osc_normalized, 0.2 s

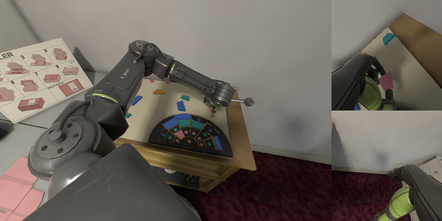R 520 -206 256, 0 0 -100, 100 0 0, 96, tips 15 -12 123, 21 106 124, 4 106 125, -13 107 122, -28 104 102. L 545 185 46, 0 0 -100, -87 -50 0, 18, tips 17 -23 107, 17 -69 108, 6 -43 65, -9 -41 58, -21 -41 53. Base. Head 44 49. Camera 79 54 537, 47 46 -75, 70 -72 0

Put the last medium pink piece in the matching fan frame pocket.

[0.000, 0.000, 0.000, 0.000, 0.000, 0.000, -1.00, 0.000, 0.000, 0.000, 0.000, 0.000, 0.000, 0.000, 0.000, 0.000, 0.000, 0.000, 0.000, 0.000, 0.000, 0.000, -0.208, -0.052, 0.071, 0.001, -0.001, -0.233, 0.93, 0.000, 0.000, 0.000, 0.000, 0.000, 0.000, 0.000, 0.000, 0.000, 0.000, 0.000, 0.000, 0.000, 0.000, 0.000, 0.000, 0.000, 0.000, 0.000, 0.000]
